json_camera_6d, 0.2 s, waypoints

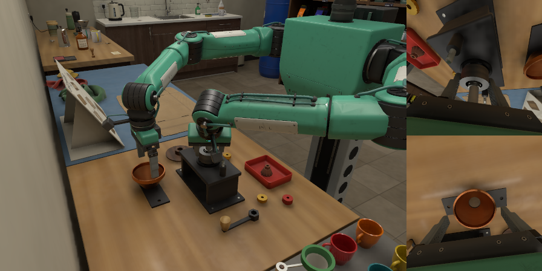R -165 81 840, 1 87 48, -48 -42 77, 110. L 17 48 830, 0 52 86, -100 -1 1, 56. Base. Camera 568, 1 -88 -48
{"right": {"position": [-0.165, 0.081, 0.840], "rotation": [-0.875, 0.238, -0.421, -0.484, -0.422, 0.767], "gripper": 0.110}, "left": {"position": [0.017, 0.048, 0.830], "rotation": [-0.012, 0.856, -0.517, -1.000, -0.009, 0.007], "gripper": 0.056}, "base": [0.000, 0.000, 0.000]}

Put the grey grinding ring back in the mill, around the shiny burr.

{"right": {"position": [-0.165, 0.081, 0.840], "rotation": [-0.875, 0.238, -0.421, -0.484, -0.422, 0.767], "gripper": 0.110}, "left": {"position": [0.016, 0.053, 0.833], "rotation": [-0.012, 0.855, -0.518, -1.000, -0.011, 0.006], "gripper": 0.046}, "base": [0.000, 0.000, 0.000]}
